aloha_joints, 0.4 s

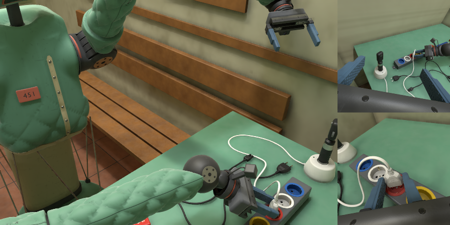R joints 81 13 -87 92 -138 42 47, 863 290 65, 57 65 -51, 75 -66 0, 34. L joints 140 -2 112 110 98 99 -133, 660 615 351, 77 -46 -44, -55 -83 -10, 110. Torso joints 503. Camera 1105 -238 692, -65 53 -55, 63 78 0
[2.448, -0.037, 1.956, 1.927, 1.707, 1.720, -2.328, 1.00, 1.416, 0.229, -1.515, 1.603, -2.413, 0.740, 0.818, 0.31, 0.503]

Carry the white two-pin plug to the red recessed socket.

[2.448, -0.036, 1.956, 1.926, 1.708, 1.720, -2.328, 1.00, 1.403, 0.228, -1.515, 1.600, -2.427, 0.736, 0.819, 0.22, 0.503]
